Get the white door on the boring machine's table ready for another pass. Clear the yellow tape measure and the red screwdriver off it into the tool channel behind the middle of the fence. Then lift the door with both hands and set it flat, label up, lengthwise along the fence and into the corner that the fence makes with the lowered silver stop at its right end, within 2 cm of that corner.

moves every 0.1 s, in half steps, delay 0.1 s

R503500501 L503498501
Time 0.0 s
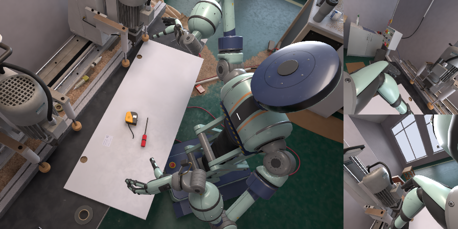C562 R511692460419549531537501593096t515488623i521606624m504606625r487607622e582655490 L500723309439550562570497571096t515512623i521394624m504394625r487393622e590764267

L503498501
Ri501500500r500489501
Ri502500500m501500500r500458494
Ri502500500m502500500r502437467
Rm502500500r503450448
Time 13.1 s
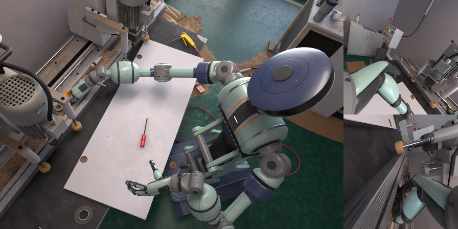C562 R402795427436574520456486411061t515512625i524588626m506587625r490543556e524757450 L500731309440550562570497571096t515512623i521394624m504394625r487393622e590771267

R510520499
R511512501
R511506501
R511506501
hold
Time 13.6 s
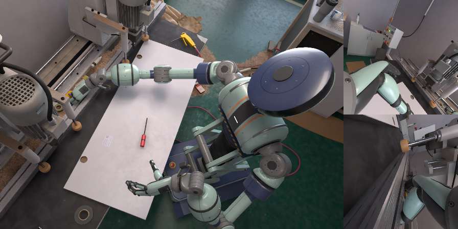C562 R402799427436574520456486411061t515512625i523588626m506587625r490543556e524758448 L501731309439550562570497571096t515512623i521394624m504394625r487393622e590771267

hold
hold
R511494501
hold
hold
hold
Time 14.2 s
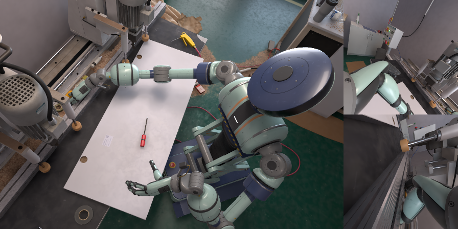C562 R402799427436574520456486411061t515512625i523588626m506587625r490543556e524758448 L500731309440550562570497571096t515512623i521394624m504394625r487393622e590771267

hold
R511494501
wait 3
Rt501524496m499482498
Rt500509499i500499500m500493499
Rt500499500i500501500m501500500
Rm500501500
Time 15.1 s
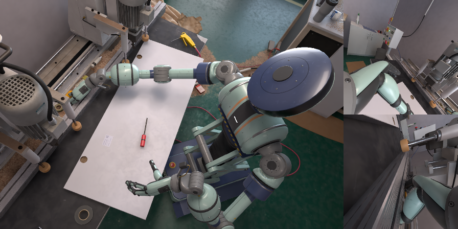C562 R402799427436574520456486411063t515511625i523588626m506588625r490543556e524758448 L500731309440550562570497571096t515512623i521394624m504394625r487393622e590771267

Ri500501500
Rt500501500i500501500m499501500
Rt500498500i500503500m500502500
Rt500493500i501509500m500506500r500499502
Rt501487500i501510500m500507500r500499505
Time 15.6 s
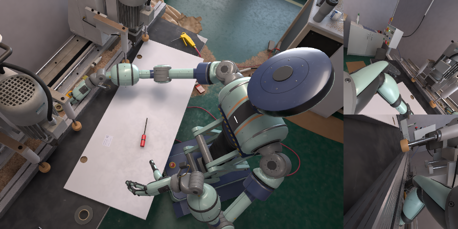C562 R402799427436574520456486411071t514507625i523594626m506592626r490543556e524758449 L500731309440550562570497571096t515512623i521394624m504394625r487393622e590771267

Rt501488499i501512498m500504500r500499505
Rt501494499i501505499m500499500r500498508
Rt501501500i500497500
Ri500491500
Rt501507501i500499500m500498500
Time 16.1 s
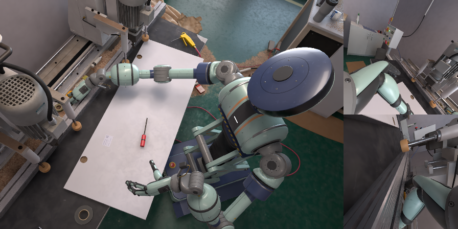C562 R402799427436574520456486411084t514498624i524600626m506594626r490540566e524758449 L500731309440550562570497571096t515512623i521394624m504394625r487393622e590771267

Rt501518500i500497501m500492499r500500498
Rt502528499i499492503m500487499r500500497
R508490499t502521499i499488502r500500497e487482473 L503492501e497496503
R508478499t501513498i500492499m500490499r500500497e487470473 L503480501e497484503
R509462501t501504500i501499499m500495500r500500497e487454475 L503466501e497468503
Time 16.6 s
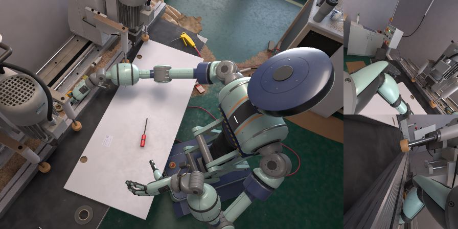C562 R402798427436574520456487411064t515511625i523591627m506589625r490540563e524757448 L500729309440550562570497571096t515512623i521394624m504394625r487393622e590770267

R511446501t499495499i501506498m500499500r500500497e488444477 L504454501e497458503
R511436501r500501498e487440479 L504444501e492450503
R511440501m500499500r500501501e487442479 L504446501e492452503
R509450501t500493500i500499500m500505500r500500503e485444475 L503452501e495456504
R509458501t500496500i500495500m500503500r500499506e487444473 L501456502e497460503
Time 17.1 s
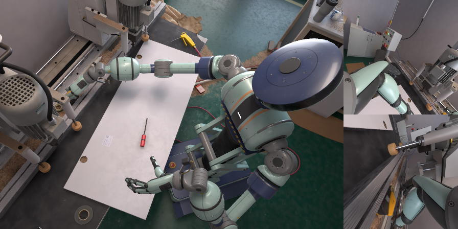C562 R402784427436574520456486411073t515505624i524596625m506589625r490541561e525745449 L501717309440550562570497571096t515512623i521394624m504394625r487393622e589758267

R509456501t500494500i500498500m500505500e487444473 L501458502e497460503
R511508501t500497500e484484465 L504514501e510508505
Ri500501500e487518473 Le499532503
hold
hold
